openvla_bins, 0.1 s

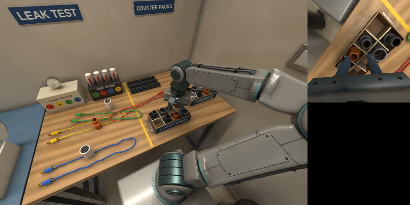R 106 40 593, 0 70 71, -94 -25 25, 44. Base. Head -26 46. Camera 547, 0 -70 -72

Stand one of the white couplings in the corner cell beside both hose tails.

112 123 129 128 128 128 102 128 128 128 128 128
